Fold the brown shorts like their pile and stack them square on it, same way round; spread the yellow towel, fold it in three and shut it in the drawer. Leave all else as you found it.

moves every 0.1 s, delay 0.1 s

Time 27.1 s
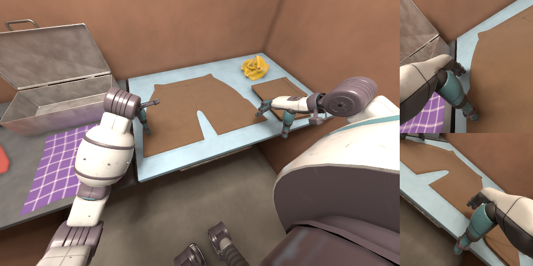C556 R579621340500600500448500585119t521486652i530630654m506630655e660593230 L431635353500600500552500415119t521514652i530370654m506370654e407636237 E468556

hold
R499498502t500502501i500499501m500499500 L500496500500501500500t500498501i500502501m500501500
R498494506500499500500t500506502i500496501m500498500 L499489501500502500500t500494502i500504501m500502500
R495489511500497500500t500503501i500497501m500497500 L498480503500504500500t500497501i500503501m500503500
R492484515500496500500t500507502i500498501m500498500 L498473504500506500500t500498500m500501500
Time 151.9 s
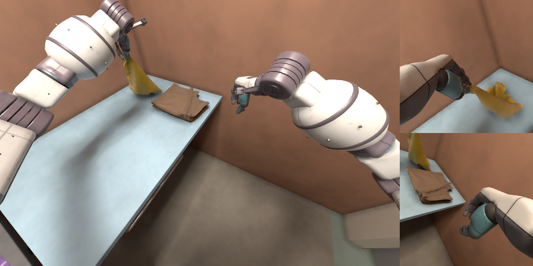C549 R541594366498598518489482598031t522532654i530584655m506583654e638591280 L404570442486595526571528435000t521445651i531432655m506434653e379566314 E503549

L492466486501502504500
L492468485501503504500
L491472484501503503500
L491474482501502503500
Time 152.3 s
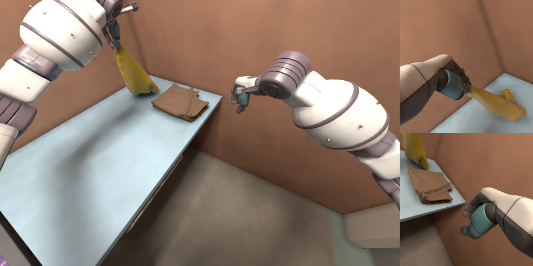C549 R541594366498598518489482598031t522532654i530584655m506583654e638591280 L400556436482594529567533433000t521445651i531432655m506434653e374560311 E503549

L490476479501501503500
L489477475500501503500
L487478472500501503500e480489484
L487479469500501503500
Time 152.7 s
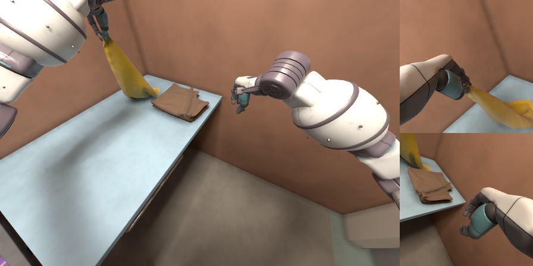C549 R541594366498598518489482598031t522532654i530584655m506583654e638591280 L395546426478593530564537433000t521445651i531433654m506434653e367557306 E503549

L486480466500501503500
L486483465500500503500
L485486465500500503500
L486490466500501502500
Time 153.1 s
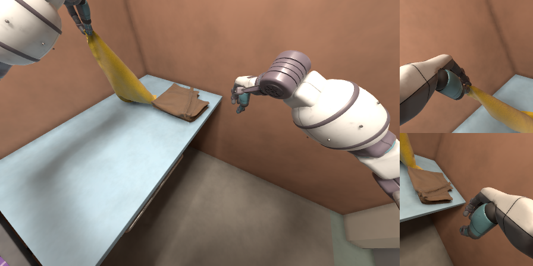C549 R541594366498598518489482598031t522532654i530584655m506583654e638591280 L389538413474591532562541433000t521445651i531433654m506434653e358554298 E503549

L486493467500501502500e479495474
L487496467e480495474
L488497466e481496474
L488498466e482497473
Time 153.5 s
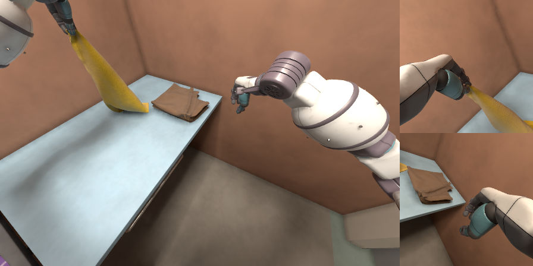C549 R541594366498598518489482598031t522532654i530584655m506583654e638591280 L384536399472590533560543432000t521445651i531433654m506434653e349553287 E503549

L488496466e483495473
L488496466e482495470
L489499465e483495470
L489497464
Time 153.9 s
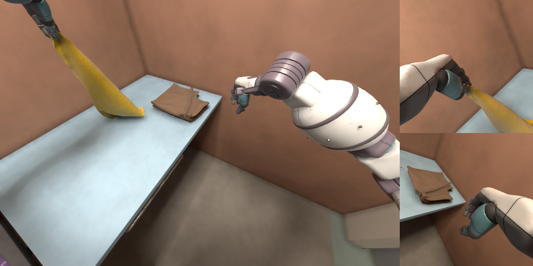C549 R541594366498598517489482598031t522532654i530584655m506583654e638591280 L379535384472590532560543432000t521445651i531433654m506434653e341552275 E503549

L489498463
L490498463
L490499463
L491499466
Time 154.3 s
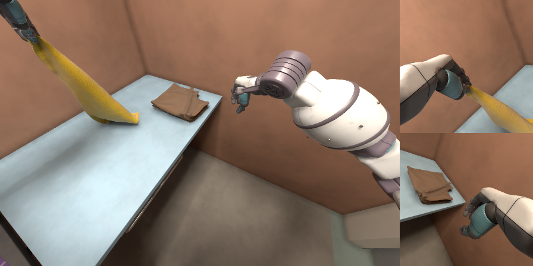C549 R541594366498598518489482598031t522532654i530584655m506583654e638591280 L374534369472590532560543432000t521445651i531433654m506434653e334549260 E503549

L492499470
L494500478
L496500485
L499500492
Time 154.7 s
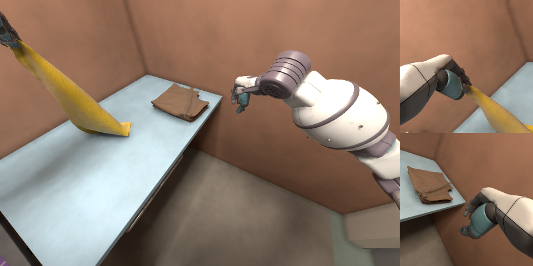C549 R541594366498598518489482598031t522532654i530584655m506583654e638591280 L371534357472590532560543432000t521445651i531433654m506434653e330545247 E503549

hold
hold
hold
hold
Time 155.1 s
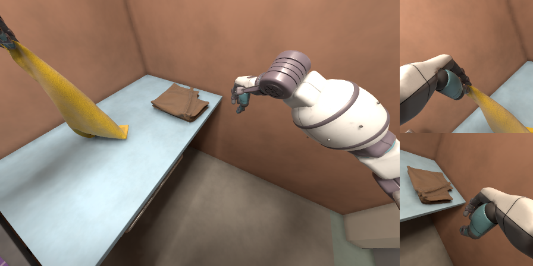C549 R541594366498598518489482598031t522532654i530584655m506583654e638591280 L371534356472591532560542432000t521445651i531433654m506434653e329544244 E503549

hold
hold
hold
hold
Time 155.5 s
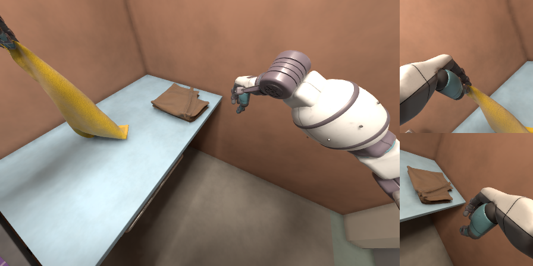C549 R541594366498598518489482598031t522532654i530584655m506583654e638591280 L371534356472591532560542432000t521445651i531433654m506434653e329544244 E503549

hold
hold
hold
hold
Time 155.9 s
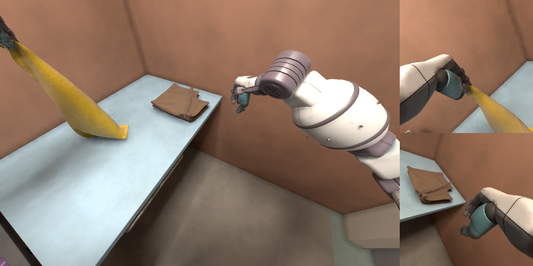C549 R541594366498598518489482598031t522532654i530584655m506583654e638591280 L371534356472591532560542432000t521445651i531433654m506434653e329544244 E503549

hold
hold
hold
hold
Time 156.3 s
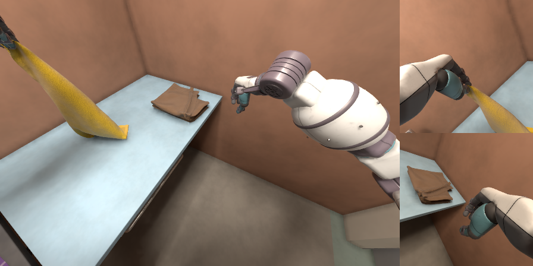C549 R541594366498598518489482598031t522532654i530584655m506583654e638591280 L371534356472591532560542432000t521445651i531433654m506434653e329544244 E503549

hold
hold
hold
hold
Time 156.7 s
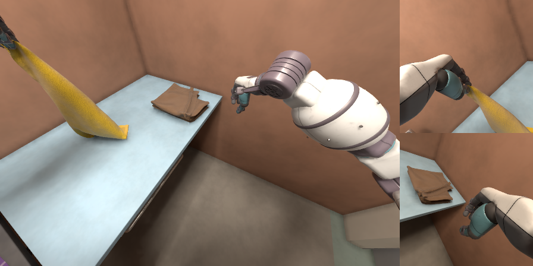C549 R541594366498598518489482598031t522532654i530584655m506583654e638591280 L371534356472591532560542432000t521445651i531433654m506434653e329544244 E503549

hold
hold
hold
hold
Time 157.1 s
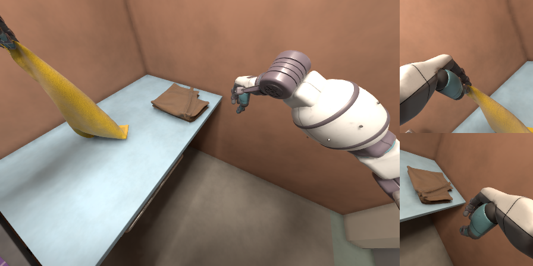C549 R541594366498598518489482598031t522532654i530584655m506583654e638591280 L371534356472591532560542432000t521445651i531433654m506434653e329544244 E503549

hold
hold
hold
hold
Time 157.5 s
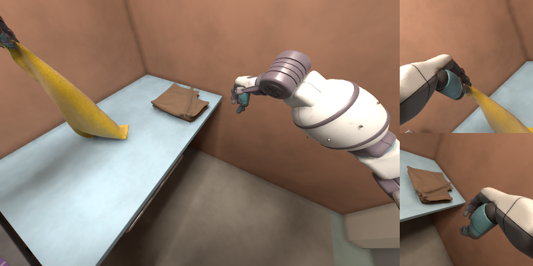C549 R541594366498598518489482598031t522532654i530584655m506583654e638591280 L371534356472591532560542432000t521444651i531433654m506434653e329544244 E503549

hold
hold
hold
hold
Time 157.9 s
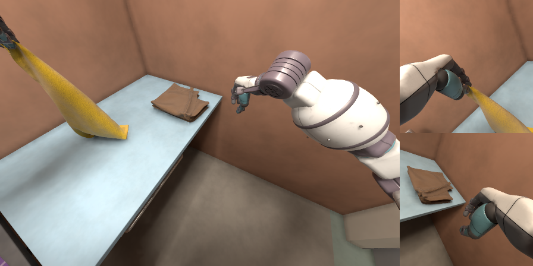C549 R541594366498598518489482598031t522532654i530584655m506583654e638591280 L371534356472591532560542432000t521444651i531433654m506434653e329544244 E503549

hold
hold
hold
hold
hold
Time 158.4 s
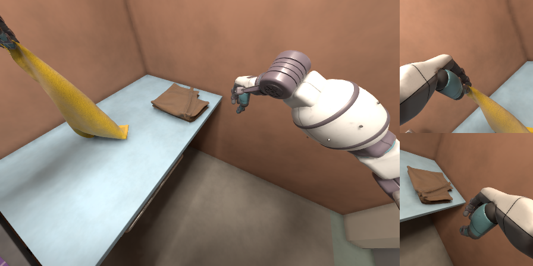C549 R541594366498598518489482598031t522532654i530584655m506583654e638591280 L371534356472591532560542432000t521444651i531433654m506434653e329544244 E503549

hold
hold
hold
hold
hold
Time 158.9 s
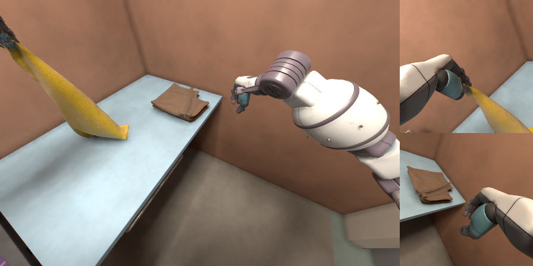C549 R541594366498598518489482598031t522532654i530584655m506583654e638591280 L371534356472591532560542432000t521445651i531433654m506434653e329544244 E503549

hold
hold
hold
hold
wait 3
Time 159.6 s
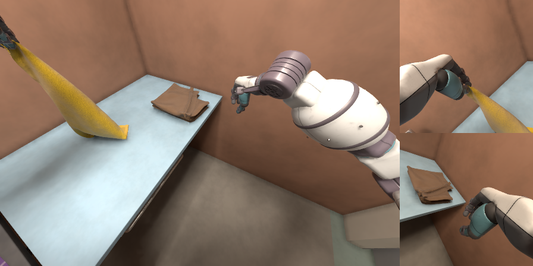C549 R541594366498598518489482598031t522532654i530584655m506583654e638591280 L371534356472591532560542432000t521445651i531433654m506434653e329544244 E503549

hold
L500500501
L501500502 B500499502
L501500503 B500499503
L502499503500501500500 B500498504
L503499504 B500498504
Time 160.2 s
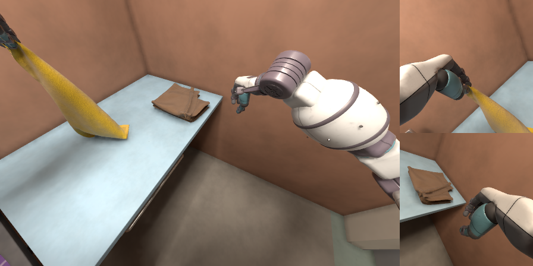C549 R541594366498598518489482598031t522532654i530584655m506583654e638591280 L371534357473591532560542432000t521445651i531433654m506434653e330545245 E503549

L504500504500501500500 B500497505
L504500505500501500500 B500497506
L504500506500502500500 B500496507
L505500507 B500496508
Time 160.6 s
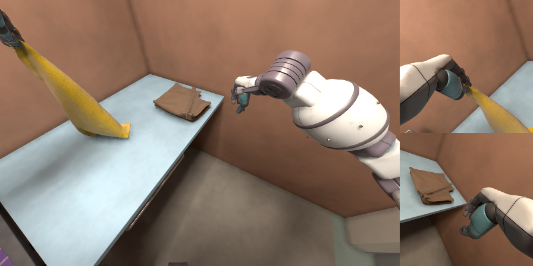C549 R541594366498598518489482598031t522532654i530584655m506583654e638591280 L373533359473591532558542431000t521445651i531433654m506434653e330545248 E503549

L506500508500502500500e502499507 B500496509
L506500509e502500508 B500496509
L505499509500502500500 B500495510
L507501510500503500500 B500494511
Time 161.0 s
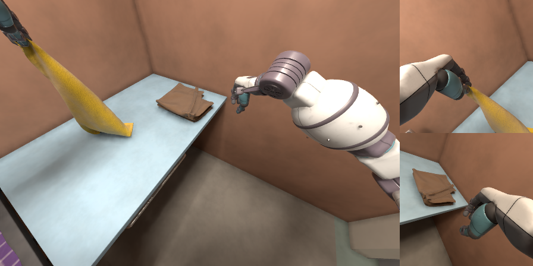C549 R541594366498598518489482598031t522532654i530584655m506583654e638591280 L375534362474591533557542429000t521445651i531433654m506434653e331546251 E503549

L508499510 B500494512
L509499511500502500500 B500493513
L509500512500503500500 B500493514
L510500512500503500500 B500493515
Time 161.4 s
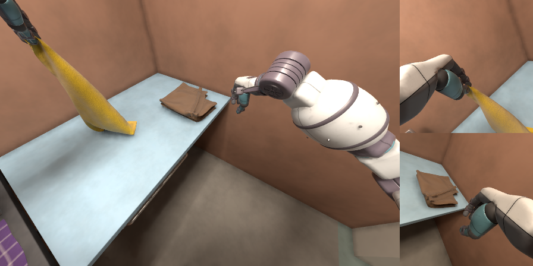C549 R541594366498598518489482598031t522532654i530584655m506583654e638591279 L378534367475591534555542427000t521445651i531433654m506434653e333547256 E503549

L510500512501503501500 B500493515
L511500513501504500500 B500492515
L512500514500504500500 B500491516
L512499514500503500500 B500491517
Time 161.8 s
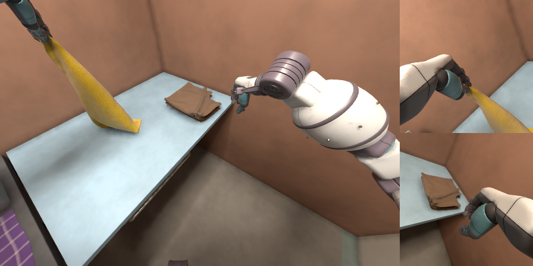C549 R541594366498598518489482598031t522532654i530584655m506583654e638591279 L383534372477591535551542425000t521445651i531433654m506434653e335549262 E503549

L513499514500503500500 B500491518
L513500515500504500500 B500491519
L514500515500504500500 B500491520
L514500515500504500500 B501490520
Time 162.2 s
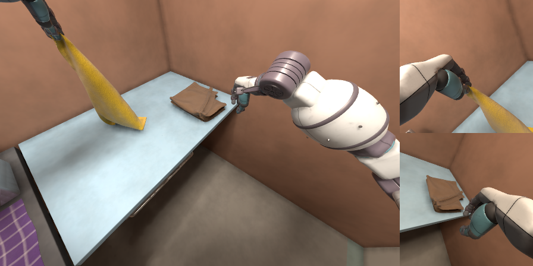C549 R541594366498598518489482598031t522532654i530584655m506583654e638591280 L389534379479591536546542422000t521445651i531433654m506434653e339551270 E503549

L516500515501504500500 B501490520
L517500516501504500500 B500489521
L517500517500505500500e509501516 B500489521
L517500516500505500500e509499515 B500489522
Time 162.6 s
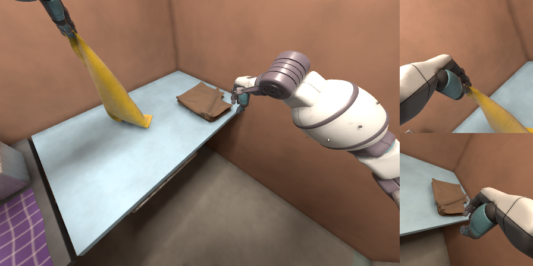C549 R541594366498598517489482598031t522532654i530584655m506583654e638591280 L396534386481591538542542419000t521445651i531433654m506434653e342553276 E503549

L518500515500505500500 B500489522
L518500516501504500500 B500489523
L519500516500505500500 B500488524
L521499516500505500500 B500488524
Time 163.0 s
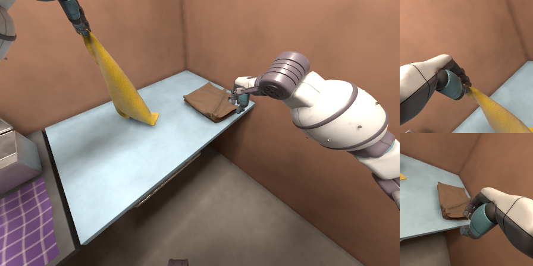C549 R541594366498598517489482598031t522532654i530584655m506583654e638591279 L403534392483591539537542417000t521445651i531433654m506434653e346553283 E503549

L521500516500505500500 B500488524
L522501516501505500500 B500488524
L521500516501505500500 B501487525
L522500515500505500500 B501487525
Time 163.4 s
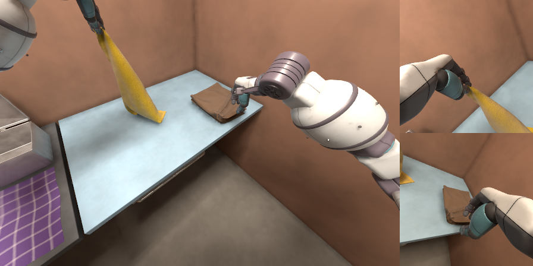C549 R541594366498598518489482598031t522532654i530584655m506583654e638591279 L412534399486591540531542415000t521445651i531433654m506434653e351555290 E503549

L523500515500505500500 B500487526
L523500515500505500500e512499515 B500487526
L523499514501505500500 B500487526
L523499513501505500500 B500487526
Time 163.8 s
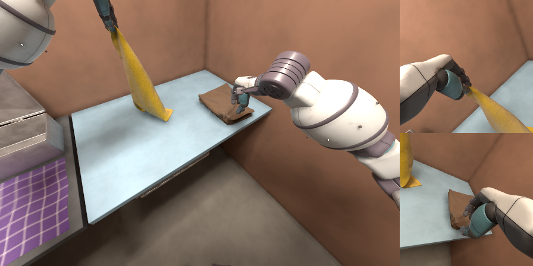C549 R541594366498598517489482598031t522532654i530584655m506583654e638591279 L421534405489591541524542413000t521445651i531433654m506434653e357555297 E503549

L525500514500506500500 B500487526
L525500514500506500500 B500487526
L526500513500505500500 B501487526
L525500512500505500500 B501487527
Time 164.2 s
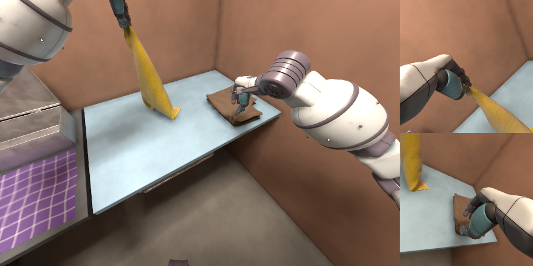C549 R541594366498598517489482598031t522532654i530584655m506583654e638591279 L432534410492591541517542411000t521445651i531433654m506434653e363555303 E503549

L525500512500505500500e514498513 B500487527
L526500512501506500500e514498512 B500487526
L526499510501506499500e514499512 B500486526
L526500510500505499500 B500486526
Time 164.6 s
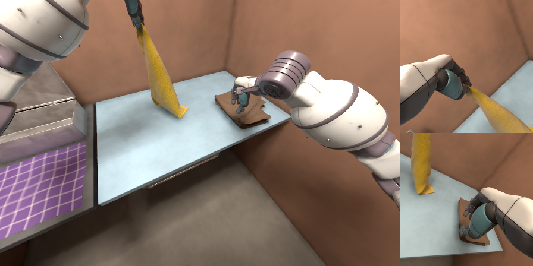C549 R541594366498598518489482598031t522532654i530584655m506583654e638591279 L443534415495590542510543410000t520445651i531433654m506434653e369555309 E503549

L526501511500505500500 B500487526
L527499510500506500500 B500487526
L526500509500505500500 B501487526
L526500508501505500500 B501487526
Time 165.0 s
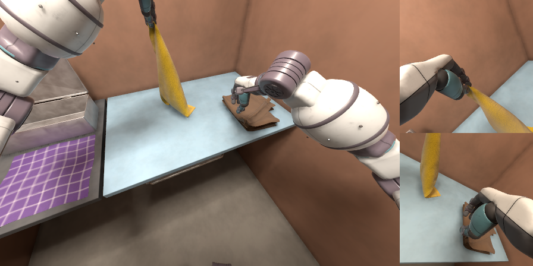C549 R541594366498598517489482598031t522532654i530584655m506583654e638591279 L454534420499591542504542409000t520445651i531433654m506434653e376555314 E503549

L527500507501505500500 B500488526
L526501507500505500500e515497510 B500487525
L526499506500505500500e514496509 B500487525
L525498506500505500500e514497509 B500488525
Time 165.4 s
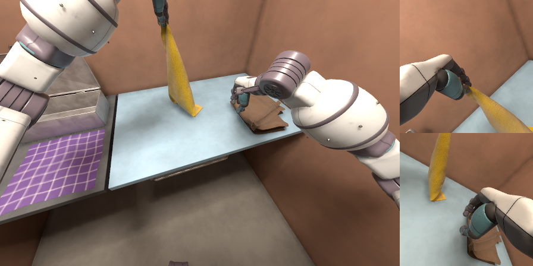C549 R541594366498598518489482598031t522532654i530584655m506583654e638591279 L466534423501591542497542409000t520445651i531433654m506434653e383555319 E503549

L526500506500505500500e515500509 B500488524
L524501505500505499500e514500508 B500488523
L524500505500505499500 B500488524
L524501504500505500500 B500489524
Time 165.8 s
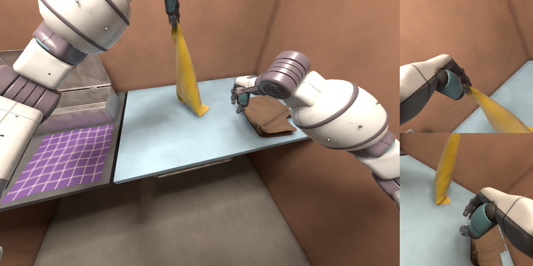C549 R541594366498598518489482598031t522532654i530584655m506583654e638591279 L476534425505591542491542410000t520445651i531433654m506434653e389555322 E503549

L524500503501505500500 B501489523
L524500503501504500500 B501489522
L523500503500504500500 B500489521
L523500502500504500500 B500489521
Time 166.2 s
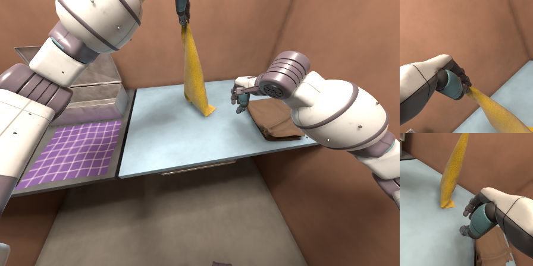C549 R541594366498598517489482598031t522532654i530584655m506583654e638591280 L488534426507591542484542411000t520445651i531433654m506434653e396555325 E503549

L522499501500504500500 B500489521
L521499501500504500500e511496505 B500490520
L520500501500504500500 B500491519
L520499501500504500500 B500491519
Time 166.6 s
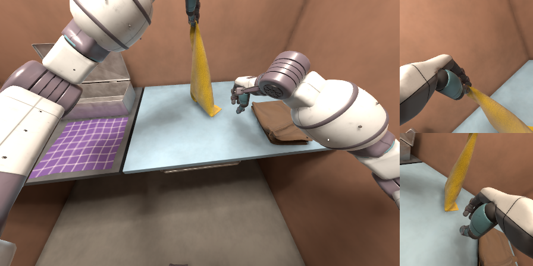C549 R541594366498598518489482598031t522532654i530584655m506583654e638591279 L495534427509591541480542412000t520445651i531433654m506434653e400554328 E503549

L519500501500504500500 B500491518
L518500500500504500500 B500491517
L519500499500504499500 B500491517
L518500499500503499500 B500492516
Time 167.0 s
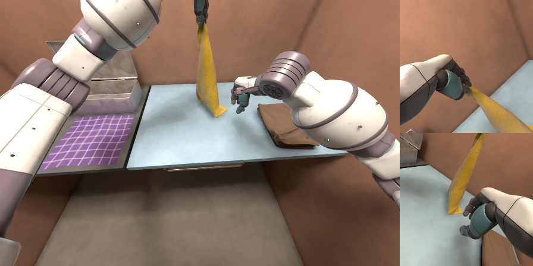C549 R541594366498598517489482598031t522532654i530584655m506583654e638591279 L504534427512591540475542413000t520445651i531433654m506434653e405554330 E503549

L516500500500503500500 B500492515
L515499500 B500493514
L514499500501502500500 B500493514
L514500499501503500500 B500494513
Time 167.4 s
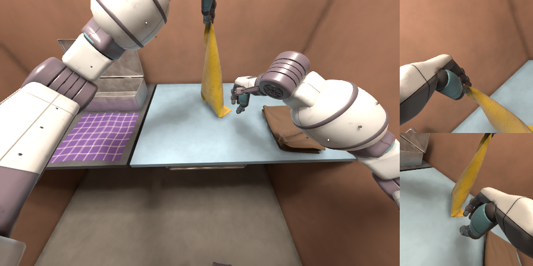C549 R541594366498598518489482598031t522532654i530584655m506583654e638591279 L511534427513591540472542414000t520445651i531433654m506434653e410554331 E503549

L513501499500503500500 B500494513
L512500499500502500500e505496502 B500494512
L510499499500502500500 B500494511
L510500499500502500500 B500495509
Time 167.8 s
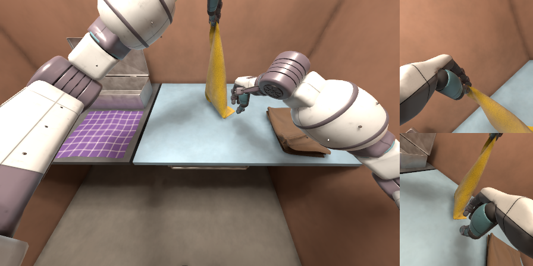C549 R541594366498598517489482598031t522532654i530584655m506583654e638591279 L516534427515591540469543415000t520445651i531433654m506434653e413553332 E503549

L510500499500502500500 B500496508
L508500499500502500500 B500496508
L507499499t506469484 B500496508
L507499499500501500500 B500497507
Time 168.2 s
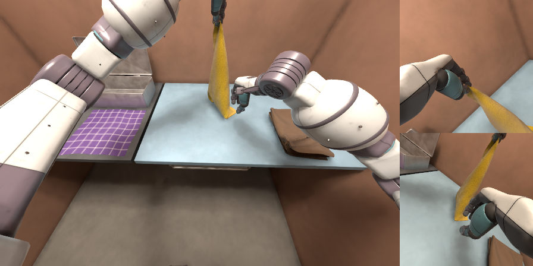C549 R541594366498598518489482598031t522532654i530584655m506583654e638591280 L520534426516591539466542416000t520445651i531433654m506434653e415553333 E503549

L506500499500501500500 B500497505
L505500499500501500500 B500498504
L504500500 B500498504
L502499500500501500500
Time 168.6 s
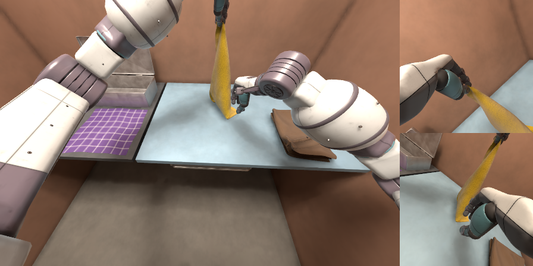C549 R541594366498598518489482598031t522532654i530584655m506583654e638591280 L522534426516591539465542416000t520445651i531433654m506434653e417553333 E503549

L501500500 B500499502
hold
hold
hold
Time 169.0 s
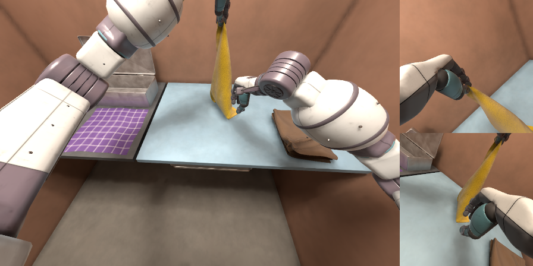C549 R541594366498598518489482598031t522532654i530584655m506583654e638591280 L523534426516591539465542417000t520445651i531433654m506434653e417553333 E503549

hold
hold
hold
hold
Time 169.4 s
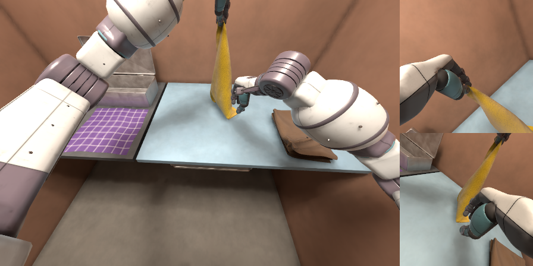C549 R541594366498598518489482598031t522532654i530584655m506583654e638591280 L523534426516591539465542417000t520445651i531433654m506434653e417553333 E503549

hold
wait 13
Li497524488
hold
hold
